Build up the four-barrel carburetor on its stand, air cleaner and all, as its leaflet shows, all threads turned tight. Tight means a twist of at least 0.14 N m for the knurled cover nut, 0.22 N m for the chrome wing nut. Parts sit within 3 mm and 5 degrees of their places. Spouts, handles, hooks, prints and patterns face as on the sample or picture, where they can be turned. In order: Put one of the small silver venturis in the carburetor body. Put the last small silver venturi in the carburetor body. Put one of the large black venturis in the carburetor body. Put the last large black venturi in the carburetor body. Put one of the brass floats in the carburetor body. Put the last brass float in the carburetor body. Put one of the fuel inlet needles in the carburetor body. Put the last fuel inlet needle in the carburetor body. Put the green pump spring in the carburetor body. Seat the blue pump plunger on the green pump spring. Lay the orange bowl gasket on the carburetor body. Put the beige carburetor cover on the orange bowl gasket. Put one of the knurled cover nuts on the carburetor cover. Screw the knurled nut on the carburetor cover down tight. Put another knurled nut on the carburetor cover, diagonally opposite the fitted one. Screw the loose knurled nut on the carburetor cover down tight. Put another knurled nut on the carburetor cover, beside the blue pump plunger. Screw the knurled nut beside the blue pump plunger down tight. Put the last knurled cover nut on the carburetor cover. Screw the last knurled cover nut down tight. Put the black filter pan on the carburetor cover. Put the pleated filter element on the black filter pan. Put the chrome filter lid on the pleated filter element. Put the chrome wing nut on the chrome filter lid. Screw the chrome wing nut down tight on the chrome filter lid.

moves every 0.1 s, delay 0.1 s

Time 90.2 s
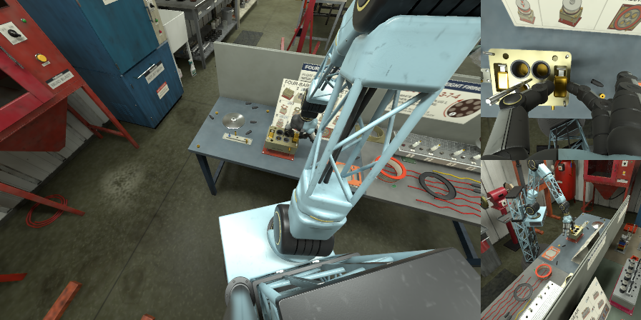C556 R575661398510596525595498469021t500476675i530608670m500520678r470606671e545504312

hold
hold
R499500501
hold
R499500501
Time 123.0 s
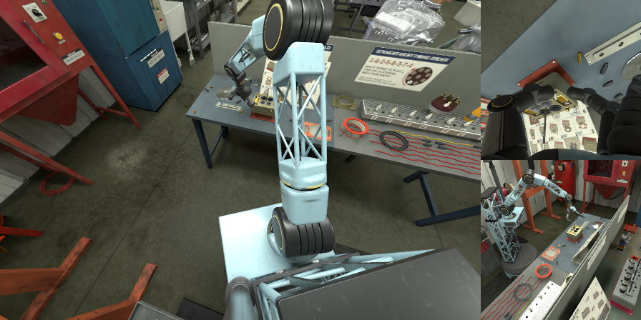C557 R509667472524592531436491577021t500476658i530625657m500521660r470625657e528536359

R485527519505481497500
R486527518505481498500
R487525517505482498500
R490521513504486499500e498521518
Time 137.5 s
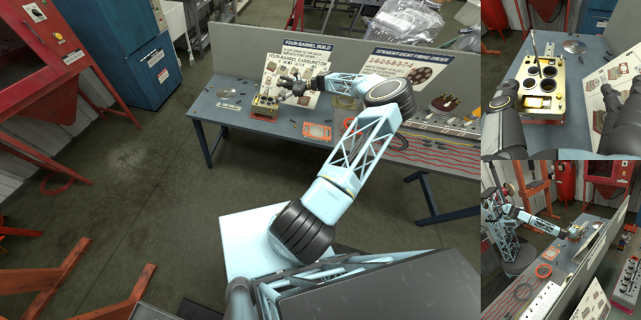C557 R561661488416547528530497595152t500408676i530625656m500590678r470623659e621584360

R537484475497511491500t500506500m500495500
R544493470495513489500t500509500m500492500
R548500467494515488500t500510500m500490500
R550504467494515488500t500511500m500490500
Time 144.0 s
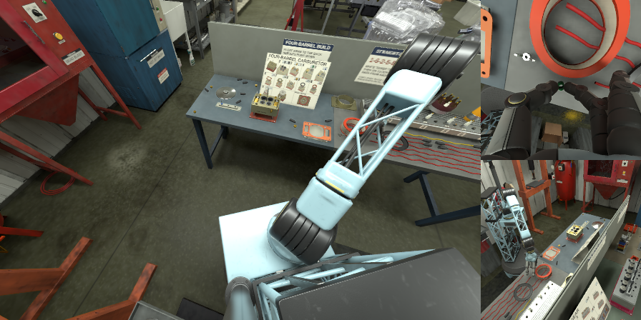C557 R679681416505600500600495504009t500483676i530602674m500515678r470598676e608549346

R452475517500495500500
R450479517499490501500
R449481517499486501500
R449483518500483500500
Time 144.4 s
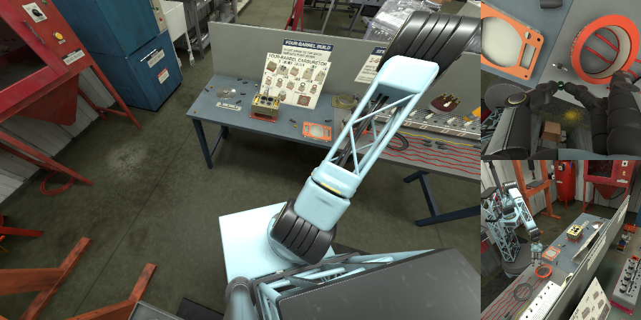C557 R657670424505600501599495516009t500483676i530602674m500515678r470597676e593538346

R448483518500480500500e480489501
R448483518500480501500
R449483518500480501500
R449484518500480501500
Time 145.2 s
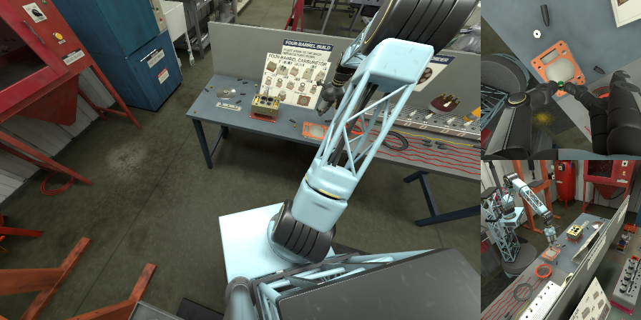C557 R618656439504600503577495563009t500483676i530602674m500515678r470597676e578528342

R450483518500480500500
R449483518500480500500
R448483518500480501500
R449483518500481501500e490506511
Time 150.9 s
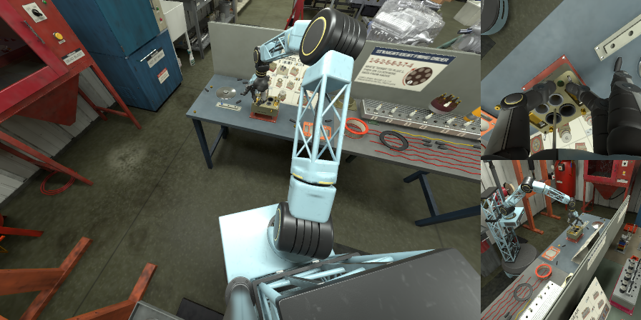C557 R527666473498600505447495584018t500479675i530604673m500520678r470602673e556545367

R501495499
R501488498
R499477497500502500500t500500501i500506496r500506496
R496470494500504500500t500501500i500519485m500499500r500523484
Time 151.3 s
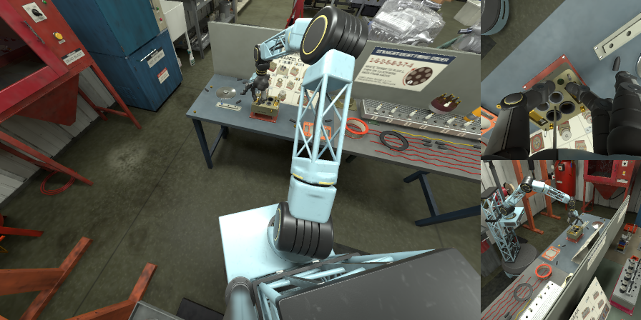C557 R527662473498600505447495584019t500477676i530606671m500520678r470602673e556544366

R488469486501507500500t500502499i500517486m500497499r500521485
R481474476501509500500t500505498i500509493m500492498r500511492
R474486468500509501500t500501500i500505495m500499500r500506495
R471498464500509501500t500503499i500501499m500497499r500501499
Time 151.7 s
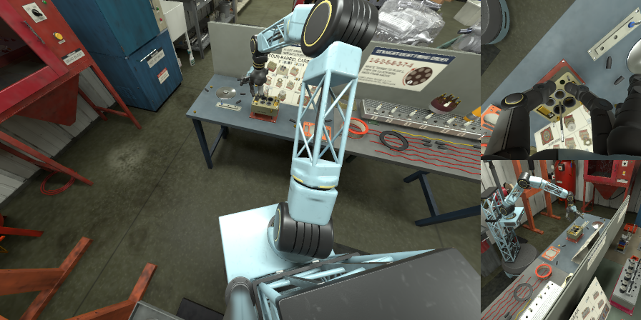C557 R520651465498600506457494590012t500480675i530622659m500515677r470622660e552533357

R471508465500509500500t500500501i500502498m500503502r500503497
R473511467500509500500m500502501
R477511473500507501500i500502499
R484510479500504501500m500501500
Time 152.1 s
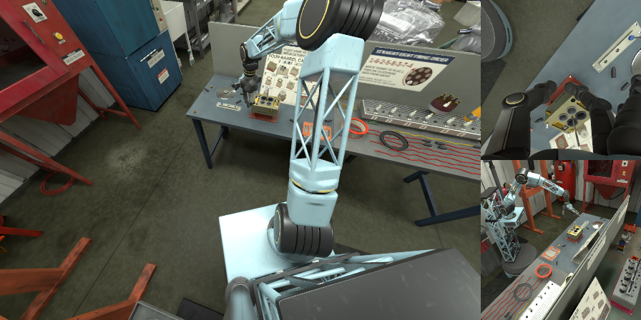C557 R509654452499600507469493595014t500480676i530624657m500517678r470624657e545527350

R489506486
R494504491499501500500
R497502496
R500501498500500500500
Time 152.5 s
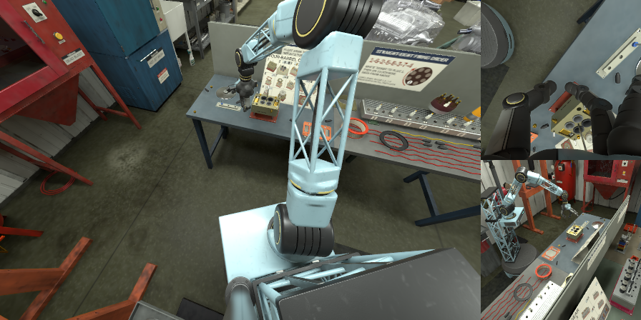C557 R505656449499600506470493595014t500480676i530625657m500518678r470624657e543526349

hold
hold
hold
R501501499 B506500500
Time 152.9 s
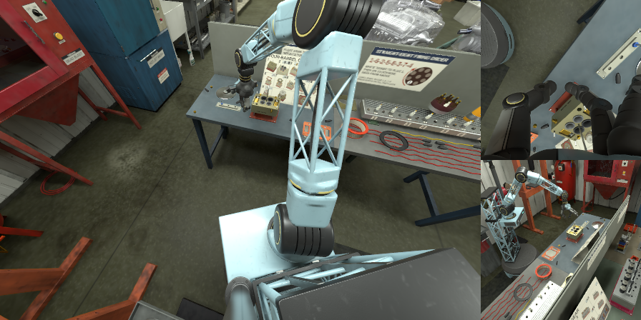C557 R505656448499600507470493595014t500480676i530625657m500518678r470624657e543526349

B516500500
B529500500
B540500500
B550500500
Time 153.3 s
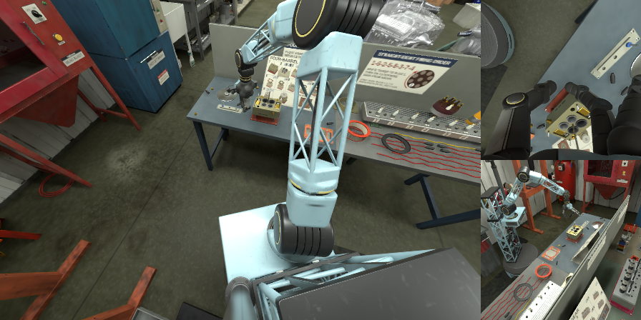C556 R507655450499600507470493595014t500480676i530625657m500518678r470624657e546526352

B558500500
B564500500
B568500499
B570500500
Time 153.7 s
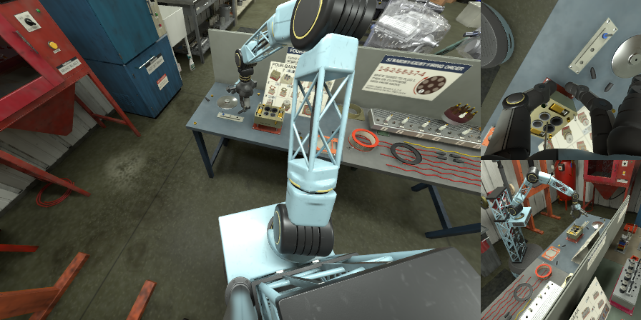C556 R504656452498600507470493595014t500480676i530625657m500518678r470624657e543527351

B570500500
B567500500
B562500500
B555500500
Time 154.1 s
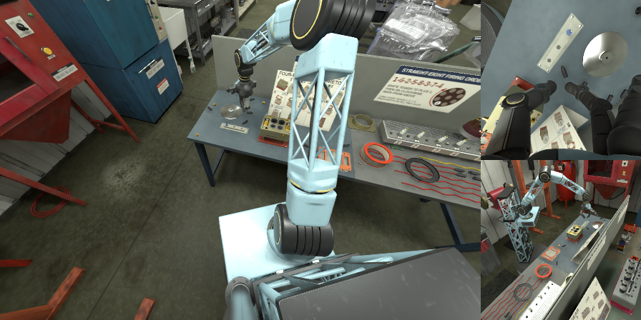C556 R504656452499600507470493595014t500480676i530625657m500518678r470624657e543528351

B546500500
B535500500
B524500500
B512500500
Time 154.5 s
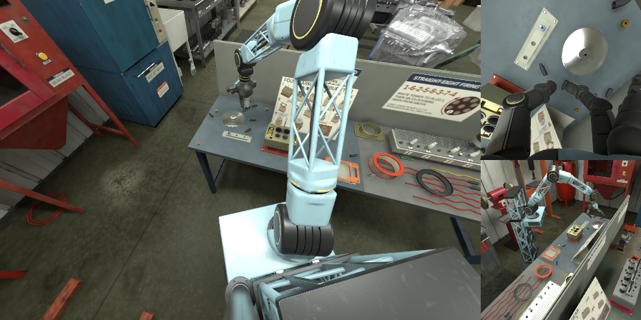C556 R504656452499600506470493595014t500480676i530625657m500518678r470624657e542528353

hold
hold
hold
hold
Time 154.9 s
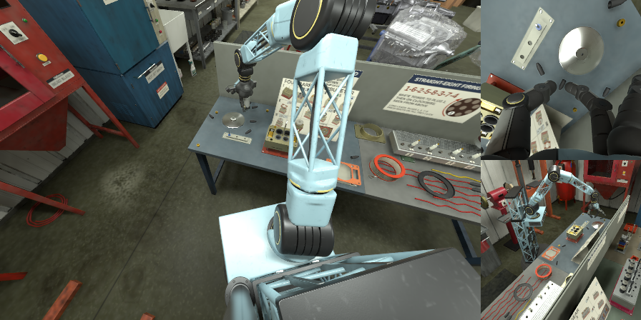C556 R504656452499600507470493595014t500480676i530625657m500518678r470624657e542528355

hold
hold
R496501496
R491503491
R484505483500503500500
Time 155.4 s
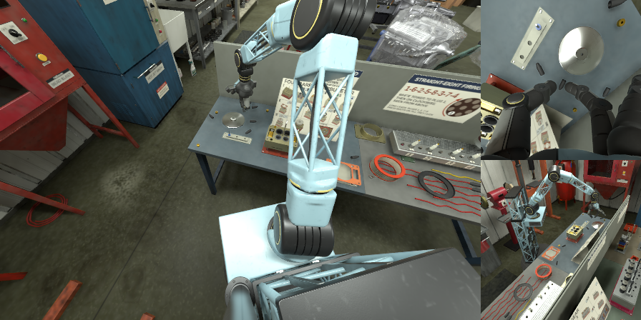C556 R504656451499600507470493595014t500480676i530625657m500518678r470624657e542527354

R479506477500506500500
R473509471500509500500
R470511468501511500500
R469513467501513501500
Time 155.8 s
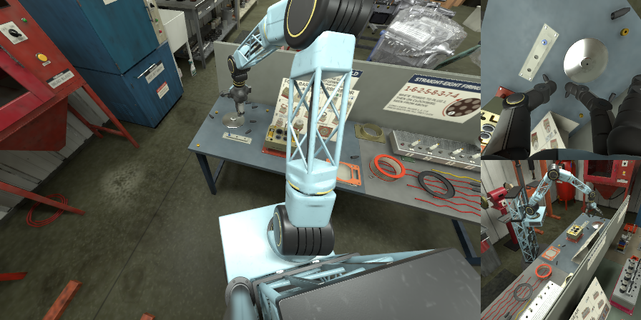C556 R496659443499600507477493597014t500480676i530625657m500518678r470624657e537525351

R471513469501513501500
R477513475500509500500
R483514483500505500500
R491512491
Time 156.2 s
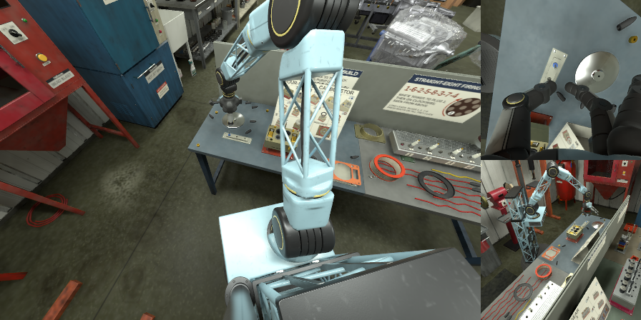C556 R484664431500600509494491599014t500480676i530625657m500518678r470624657e528522347

R497509496
R500505499
hold
hold
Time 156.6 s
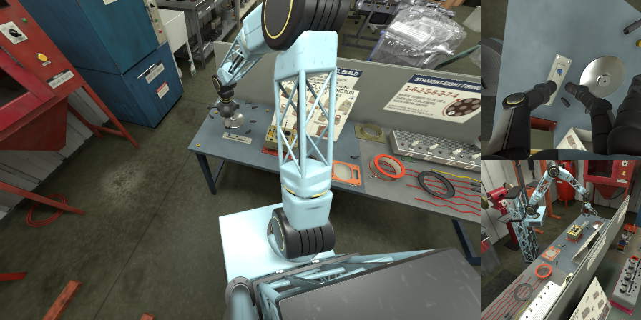C556 R482668428500600509495491600014t500480676i530625657m500518678r470624657e526523347

R500499500500501500500
hold
hold
hold
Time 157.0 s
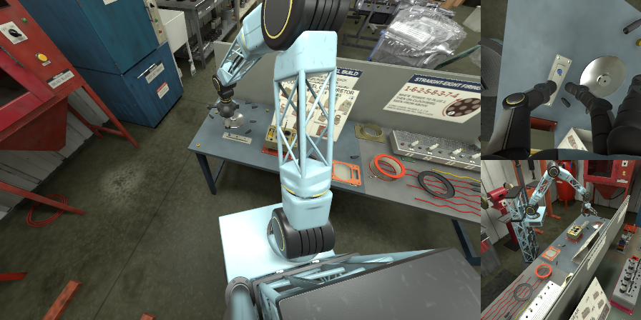C556 R482668428500600509496491600014t500480676i530625657m500518678r470624657e526523347

hold
hold
R500500501
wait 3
R500505500
R501511501
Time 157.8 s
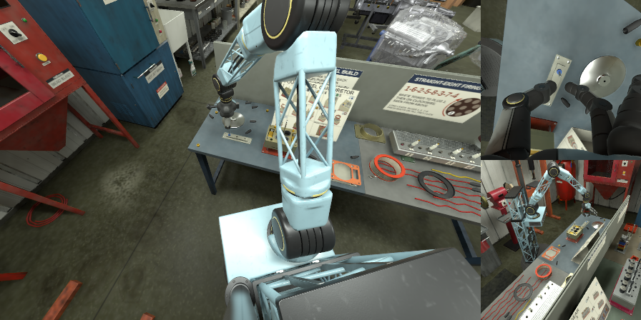C556 R482668428500600509496491600014t500480676i530625657m500518678r470624657e526523347

R501521502
R500526502500499500500
R499527501
R499524501
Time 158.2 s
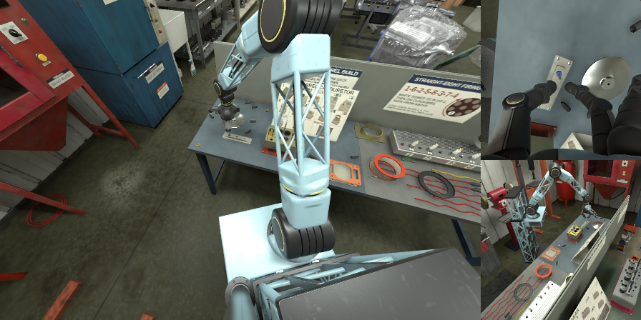C556 R482675429500600508496492600014t500480676i530625657m500518678r470624657e524526351

R500516500
R501510500
hold
hold
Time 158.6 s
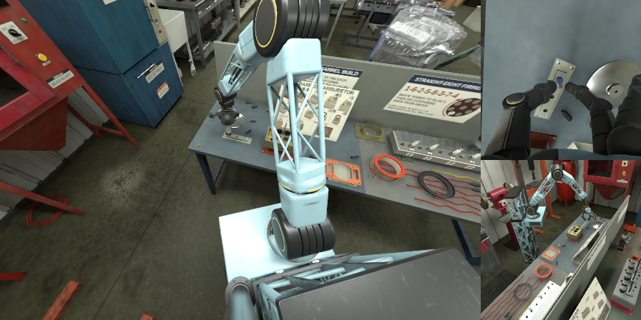C556 R482683429500600508495492600014t500480676i530625657m500518678r470624657e522530355

R500500500
Rt500504500m500497500
Rt500505500m500495500
Rt500505500
Rt500505500m500495500
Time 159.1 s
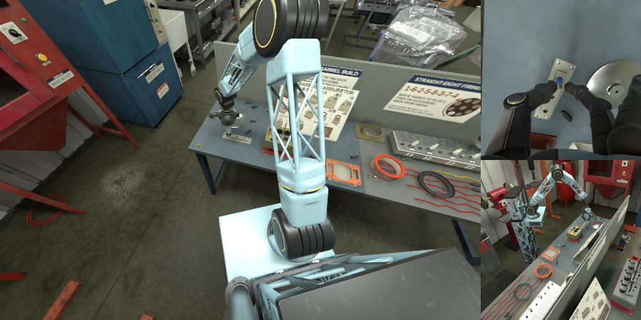C556 R482683429500600508495492600009t500483676i530625657m500515678r470624657e522530355

Rt500505500m500495500
Rt500505500m500495500
Rt500502499m500497499r500500501
Rt500504497i500497502m500492496r500497503
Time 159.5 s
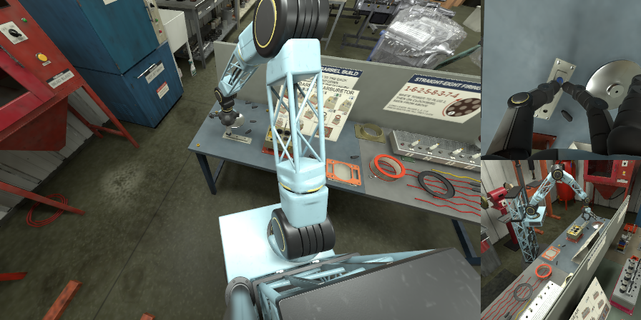C556 R482683429500600508495492600002t500486677i530625657m500512679r470625657e522530355

Rt500507496i500493506m500488494r500493506
Ri500493506r500493506
Rt500508497i500492506m500489495r500492506
Ri500492506r500492506
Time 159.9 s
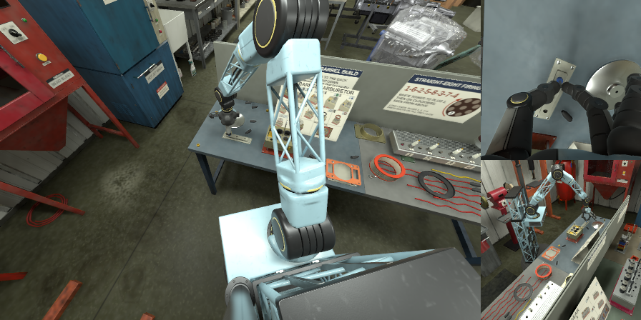C556 R482683429500600508495492600001t500487675i530619662m500511678r470619662e522530355

Ri500492506r500492506
Ri500492505r500492505
Ri500492505r500492505
R500496500i500492505r500492505
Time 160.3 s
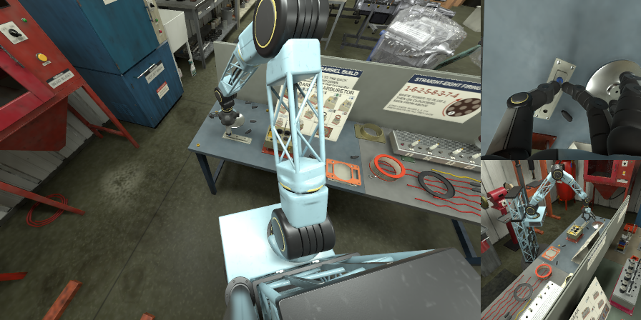C556 R482683429500600508495492600001t500487675i530607670m500511678r470608669e522530355

R500490500i500492505r500492505
R504480498i500492504r500492505e510490491
R511471495500501500500
R522466491500502500500
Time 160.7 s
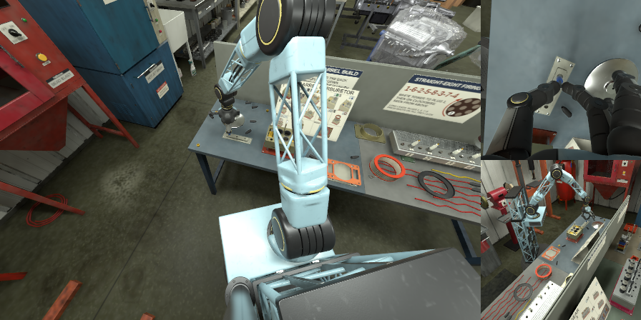C556 R484676428500600509496491600001t500487675i530598675m500511678r470599675e526526351

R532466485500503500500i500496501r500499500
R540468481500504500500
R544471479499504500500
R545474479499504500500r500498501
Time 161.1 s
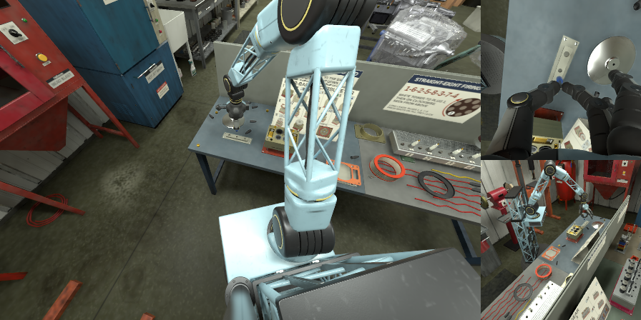C556 R496664423500600509500491600001t500487675i530595676m500511678r470598675e532518341

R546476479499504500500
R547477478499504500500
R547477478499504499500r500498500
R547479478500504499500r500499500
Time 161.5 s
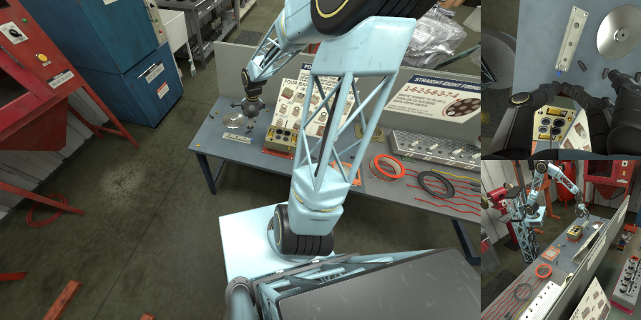C556 R517654412500600509506491599000t500489675i530594676m500508676r470596676e541508323

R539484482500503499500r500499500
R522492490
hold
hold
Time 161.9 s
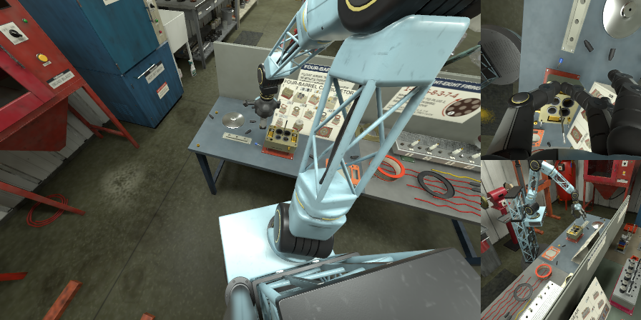C556 R528649407501600509509491599000t500489675i530594676m500508676r470595676e543505314

R499500500499500500500t500502499i500497502m500497499r500496502
Rt500499500i500504499m500499500r500504498
Ri500509496m500499500r500509496
Rt500499500i500511495m500501500r500511494
